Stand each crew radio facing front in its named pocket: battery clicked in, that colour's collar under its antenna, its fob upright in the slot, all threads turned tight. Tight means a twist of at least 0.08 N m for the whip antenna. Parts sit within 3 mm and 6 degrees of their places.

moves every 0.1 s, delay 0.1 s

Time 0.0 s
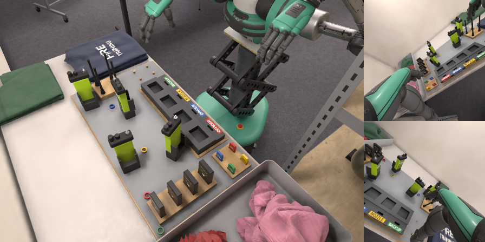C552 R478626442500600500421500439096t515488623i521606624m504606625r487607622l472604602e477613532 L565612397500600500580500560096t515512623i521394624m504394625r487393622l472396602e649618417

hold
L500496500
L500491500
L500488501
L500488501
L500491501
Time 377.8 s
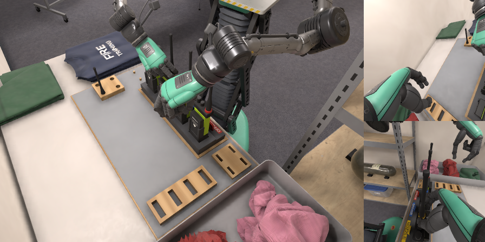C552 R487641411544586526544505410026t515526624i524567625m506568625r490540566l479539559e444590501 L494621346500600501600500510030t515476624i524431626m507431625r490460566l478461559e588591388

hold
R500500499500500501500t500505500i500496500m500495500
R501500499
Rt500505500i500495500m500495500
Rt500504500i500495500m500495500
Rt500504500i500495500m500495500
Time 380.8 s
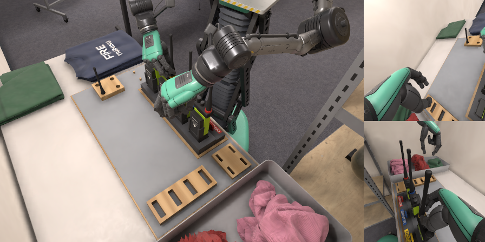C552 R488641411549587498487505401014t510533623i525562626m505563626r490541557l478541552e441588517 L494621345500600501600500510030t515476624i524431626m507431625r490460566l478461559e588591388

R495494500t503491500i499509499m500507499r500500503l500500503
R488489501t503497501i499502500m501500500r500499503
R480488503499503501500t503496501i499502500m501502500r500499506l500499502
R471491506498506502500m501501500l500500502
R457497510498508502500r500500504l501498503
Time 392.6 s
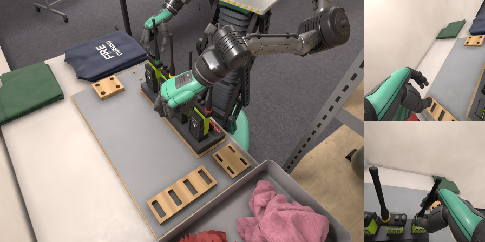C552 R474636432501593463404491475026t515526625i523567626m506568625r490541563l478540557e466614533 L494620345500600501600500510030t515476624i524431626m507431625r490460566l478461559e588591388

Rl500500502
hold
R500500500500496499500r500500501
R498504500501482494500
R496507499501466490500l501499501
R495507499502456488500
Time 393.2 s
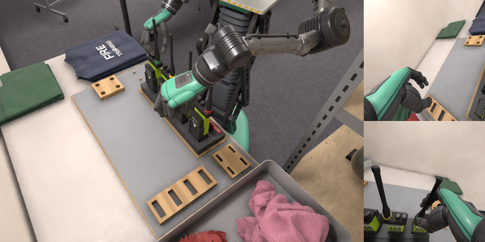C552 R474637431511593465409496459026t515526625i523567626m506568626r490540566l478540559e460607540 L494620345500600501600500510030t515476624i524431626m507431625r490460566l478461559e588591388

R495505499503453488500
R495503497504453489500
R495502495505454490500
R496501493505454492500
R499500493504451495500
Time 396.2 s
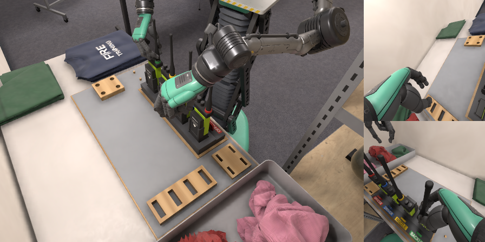C552 R473640432541588475425517436010t515533625i524557625m507560626r490542556l478541551e457603543 L494620346500600501600500510030t515476624i524431626m507431625r490460566l478461559e588591388

R503501502500551500500t501508498i499497499m499495498
R504500501501544501500t500499500i500501500m500501500
R503500500501528501500t500499500i500501500e524522475
R502500500501511500500t500499500i500502500m501502500
R499501500501490500500t501498500i500502500m500502500
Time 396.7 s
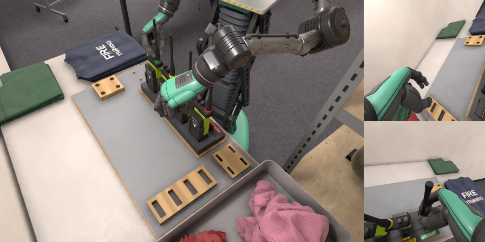C552 R474640432514588454401516501014t515531625i524558625m507562626r490542556l478541551e472617534 L494621345500600501600500510030t515476624i524431626m507431625r490460566l478461559e588591388

R497501500501472499500t501496500i500505500m500504500
R496501499500458499500t500495500i500508500m499506500r500498503l501498503
R497500498500449499500m499504500r500498506l500498505e457457524
R497500497500445500500t500499500m500501500r500498505l500499504
R497499496500444500500l500500502
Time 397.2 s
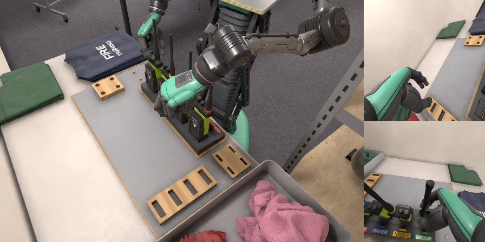C552 R474641432539588472420517443026t515526625i524567625m506568626r490540560l478539554e455601543 L494620346500600501600500510030t515476624i524431626m507431625r490460566l478461559e588591388

R497498495499445499500r500500502l500500502
R498497494499446499500r500500502
R499498494499446499500r500500502
R501499494499445499500t500503500i500499500m499498500r500500503l501500503
R503499494499444499500t500506500i500495500m499494500
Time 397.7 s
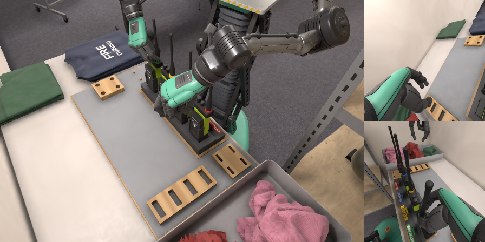C552 R473640431545588517502518402026t515526625i524567625m507567626r490540564l478539557e446595528 L494620346500600501600500510030t515476624i524431626m507431625r490460566l478461559e588591388

R504499495500444499500t500506500
R505499496500444500500t500506500i500495500m500494500
R505499497500444500500t500500499i500495500m500494500
R505498498500448500500i500495500m500499499
R504498499500455500500i500494500
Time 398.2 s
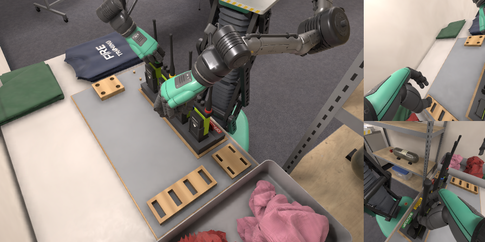C552 R474640430512587547584517448014t515531625i524560626m506559626r490540566l479539559e449595498 L494620345500600501600500510030t515476624i524431626m507431625r490460566l478461559e588591388

R502499500500471500500t500501500i499497500m500498500
R501500500500487500500t500509498i499496498m500495499r500500499l500500499
Rt501513497i499496498m500493498r500500497l500500497
Rl501500497
R498500501500512501500t501513496i499495498m500493497r500500497
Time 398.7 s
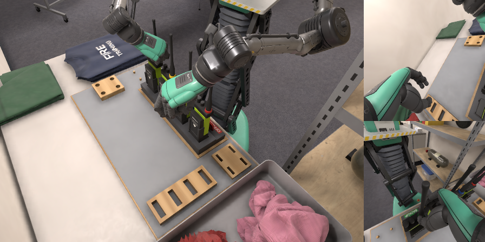C552 R475640430495587549597516480012t516531624i524558626m506559626r490540564l479539557e451593490 L494620345500600501600500510030t515476624i524431626m507431625r490460566l478461559e588591388

R497500501500527501500t501514496i498494498r500500497l501501498
R496501502500541500500m499491496l500500498
R495501503500550500500t502516495i498493497r500500497l500500498
R495501504500555501500t503518494i499492497m499490495r500500497l500500498
R495501504500556501500t503519494i499491497m500489495l500501498
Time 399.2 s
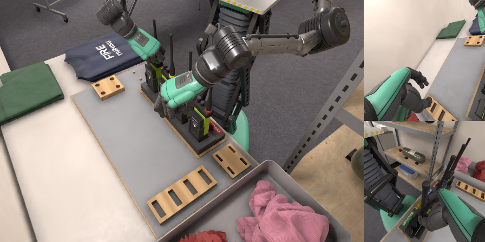C552 R474640430524587543567517428012t514532624i523558625m506559626r490540560l479540554e447597511 L494620345500600501600500510030t515476624i524431626m507431625r490460566l478461559e588591388

R496501505500556500500r500501498l500501498
R498501506500556500500l500501498
R499501506500555500500t503519493m499488494r500501498
R501501506500554500500
R503502506501553500500e520512529
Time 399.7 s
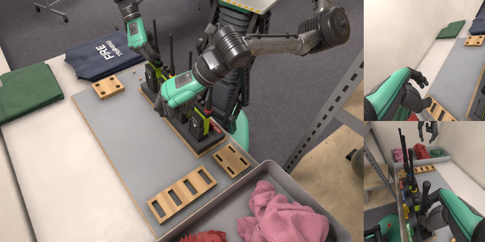C552 R473640431548588504476517404011t515532624i524558625m507559626r491541557l478541551e448594539 L494620346500600501600500510030t515476624i524431626m507431625r490460566l478461559e588591388

R504502506501554500500t504519494r499502499l500501500e530527517
R504502505501556500500
R504501503500557501500t505518494i498492497
R505501502500553501500t502509498i499496499m499494498r500499500
R505500501501546500500t499500500i500501500m500501500l500499500e540536470
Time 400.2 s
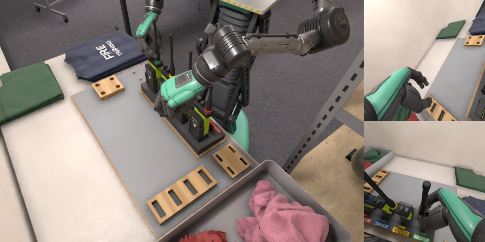C552 R473640432530588462407517466011t515532624i524558625m507559626r490543556l478542551e467612540 L494620346500600501600500510030t515476624i524431626m507431625r490460566l478461559e588591388

R504500500501531500500t499499500
R502501499501515500500t500499500i500501500m500502500
Rt501498500i500502500m500502500
Rt501497500i500503500m500504500
Rt501494500i500508500m500508500r500500503l501498502
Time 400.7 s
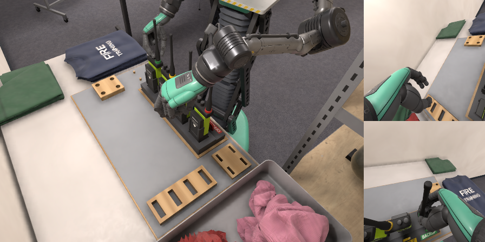C552 R474640432514588454401517502016t514530624i524560626m507562626r490541556l478541551e474618534 L494620345500600501600500510030t515476624i524431626m507431625r490460566l478461559e588591388

Rt501497500m500506500r500499503l501498505
Ri499504500m500503500r500499507l501498505
Rl500500503
R499499500500496500500m500499500r500500503l500500502
R498499500500483500500r500500502l501500502
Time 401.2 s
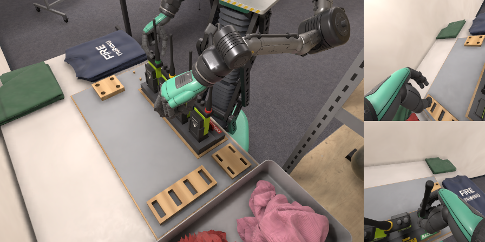C552 R474640432514588454401517502027t515526624i524567626m507568626r490540563l478539556e473618534 L494620345500600501600500510030t515476624i524431626m507431625r490460566l478461559e588591388

R497500500500468500500r500500502l501500502
R496500499500454500500r500500502e459464527
R496499498500447499500r500500502l500500502e454456521
R496498496499444499500r500500501l500500501
R497497495499444499500
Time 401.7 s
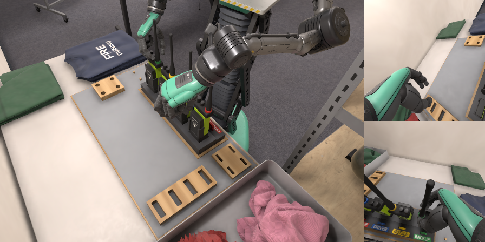C552 R474640432540588475423518438026t515526624i523567626m507567626r490540566l479539559e455601543 L494620346500600501600500510030t515476624i524431626m507431625r490460566l478461559e588591388

R497497494499445499500
R498497494499446499500
R500498494499445499500
R502498494499444499500t500502500i500496500m500496500
R503498494499444499500t500505500i500494500m500494500
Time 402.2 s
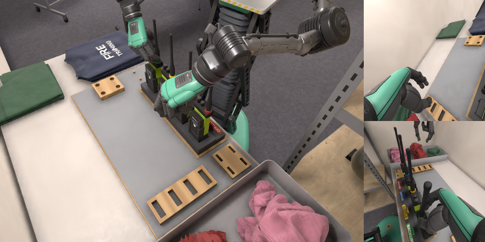C552 R473640431544588520509518402026t515526624i523567626m507567626r490540566l479539559e446596526 L494620346500600501600500510030t515476624i524431626m507431625r490460566l478461559e588591388

R504499495499444500500i500494500m500494500
R505499496499443500500t500504500i500494499m500494499
R505498497500444500500t500504500i500494499m500494499
R504498498500450500500t500499500i500495500m500494500
R503499500500459500500t500504498i500499499m499499499
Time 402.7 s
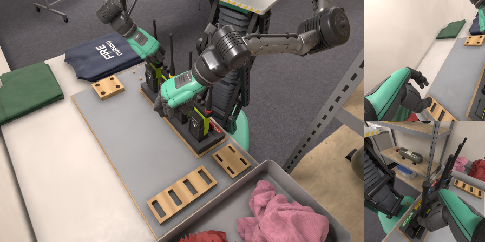C552 R474639430509587548587517454014t515530625i524559625m507559626r490540566l479539559e450595496 L494620345500600501600500510030t515476624i524431626m507431625r490460566l478461559e588591388

R502499501500476501500t501513496i499496498m499497498r500500498l500501498e503491479
R500500501t502520494i498493497m499494496r500500497l501500497
R499500501499499500500t502519494i498491497m500492496r500500497l501500497
R499500501500503500500t502511497i499493498m500493497r500500497l501501498
R499500501500516500500r500500497l501500498e492499514
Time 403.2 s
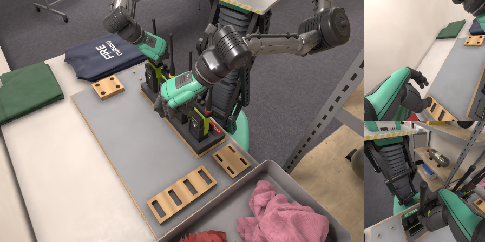C552 R474639430494588548597516481011t514533624i524559625m506558625r490540563l479539556e450593490 L494620345500600501600500510030t515476624i524431626m507431625r490460566l478461559e588591388

R498500501500531500500r500500497l500500498
R495501502500545500500t503512496r500500497l500500498
R495501504500553500500t504514496i498492497m499492496l500500498
R495501505500557500500t504517495i498491497m499492496r500501497l500501498e496508564
R496501506500558500500t504517494i498491496m499491496l500501498
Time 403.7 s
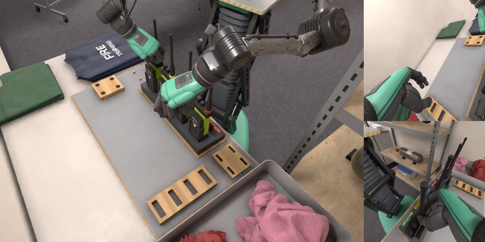C552 R474639430525588541564517425010t514533624i524559625m506558625r490540559l479540553e445595513 L494620345500600501600500510030t515476624i524431626m507431625r490460566l478461559e588591388

R497501506500558500500
R499501506500557500500r499501499l500501499
R501501506500556500500e508495548
R502501506501555500500e519510537
R503501506501555500500t505517494m500492496r500502499e526521526
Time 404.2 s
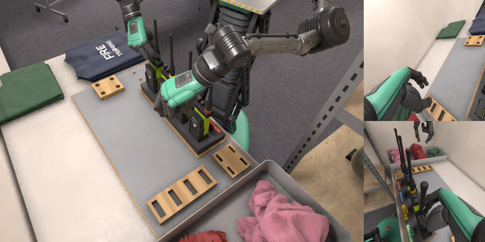C552 R473639431548588501471517406010t514533623i524558625m506557625r490541557l478541551e448594540 L494620346500600501600500510030t515476624i524431626m507431625r490460566l478461559e588591388

R504501505500556500500e532530513
R504501504500557500500e537538499
R504500503500557500500t503514496i498492497m500493497e543545484
R505500502500552500500t501505499i499497499m500497499e544543473
R505500500500544500500t500499500i500501500m500501500r500499500e539535469
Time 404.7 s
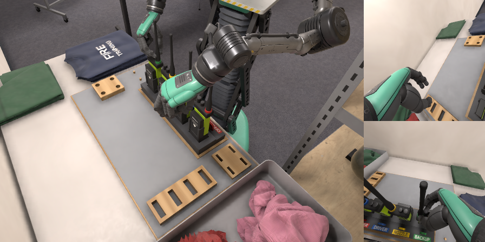C552 R473640432527588461405517472010t514533624i524559625m506558625r490543556l478542551e467613539 L494620346500600501600500510030t515476624i524431626m507431625r490460566l478461559e588591388

R503499499500528500500t500499500
R501500499500510501500t501498500i500502500m500502500
R498500499500488500500t501498500i500502500m500503500
R496500500500471500500t501495500i500505500m500507500r500500501l500500501
R495500499500457500500i500505500m500508500r500499504l500500503
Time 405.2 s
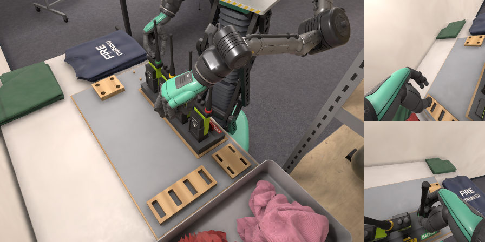C552 R474640432519588456402517491017t514529624i524562625m506561625r490542556l478542551e469614537 L494620345500600501600500510030t515476624i524431626m507431625r490460566l478461559e588591388

R497500498500448499500t501498500i500504500m500507500l500499503e455456525
R497499497500443499500m500503501r500499507l501498505
R497498496500443499500t500500501m500500501r500499505l500499503
R497498494499445499500i500501500r500499505l500500503
R498498493498446499500r500500502l500500502
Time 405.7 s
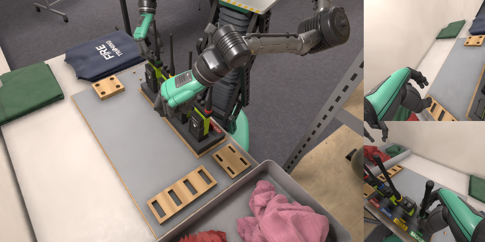C552 R474640431546588491449518416026t515526624i524567625m506568625r490540564l478540557e449596540 L494620346500600501600500510030t515476624i524431626m507431625r490460566l478461559e588591388

R499498494499445499500
R501498494499444499500t500503500i500499501m500498500r500500501l501499502
R503498495499443499500t500506500i500496501m500495500
R504499495499443500500t500506500i500495500m500495500
R505499496500443500500t500506500i500493500m500494500
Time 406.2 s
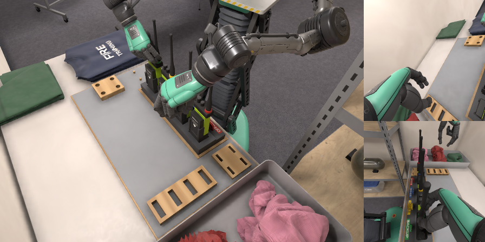C552 R473640430535587533542517411019t515530625i524565626m506564626r490540566l479539559e446597515 L494620346500600501600500510030t515476624i524431626m507431625r490460566l478461559e588591388

R505499497500443500500t500501500i500493500m500494500
R505498498500448500500i500494500m500494500
R504498498500456500500t500500499i500494499m500500499
R502499500500472501500t501511497i499496498m500498498r500500499l500500499e504490474
Rt502519494i498493497m500494497r500500497l500500498
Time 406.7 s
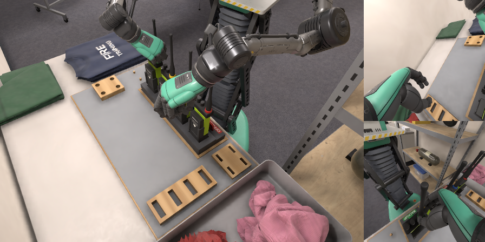C552 R474639429497587548596516477013t515530625i525558626m506558625r490540566l479539560e451593491 L494621345500600501600500510030t515476624i524431626m507431625r490460566l478461559e588591388

Rt503525492i497491496m500491496l501500497
Rt503522492i498490496r500500497
R499500500500513500500i498489496m499489495r500500497l501501497e494499511
R498500500500528500500t503521493r500500497
R496501502500543500500r500500497l500500498
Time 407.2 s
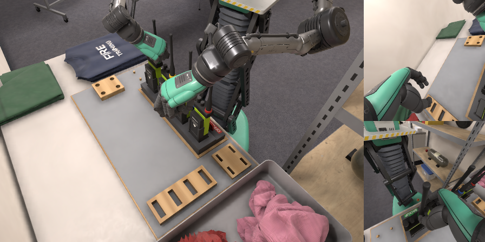C552 R474639430500588548594517470010t513533624i525558626m506560625r490540562l479540555e448593495 L494620345500600501600500510030t515476624i524431626m507431625r490460566l478461559e588591388

R495501503500552500500t505521493r500500497l500500498
R494501504500556500500
R495501505500557500500r500501497l500501498
R497501505500557501500
R498501505500557501500
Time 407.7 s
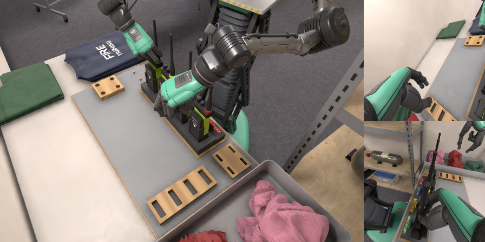C552 R473639430539588529532517407010t514534624i525558626m505559625r490540558l479540552e444594525 L494620346500600501600500510030t515476624i524431626m507431625r490460566l478461559e588591388

R500501506500556500500r499501499l500501499e508495550
R501502506500554499500e519510539
R502502505501555500500e526521528
R503502505501556500500t506520493m500488494r500502499e530528515
R504501504500557500500e535536501
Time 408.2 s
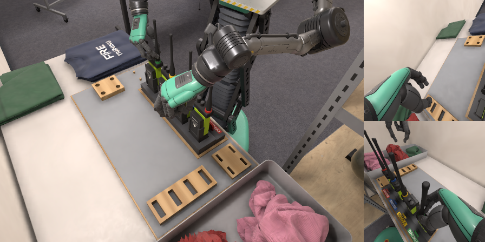C552 R473639431545588484440517422010t514534624i525558626m505559625r490541557l478541551e453599543 L494620346500600501600500510030t515476624i524431626m507431625r490460566l478461559e588591388

R504501503500557500500t505519494i497490496m500489495e541545486
R504501502500553501500t502509498i499496499m500495498r500499500e543545474
R504500501501546501500t499500500i501500500m500501500e540538467
R504500500501531500500t500499500i500501500
Rt500498500i500502500m500502500
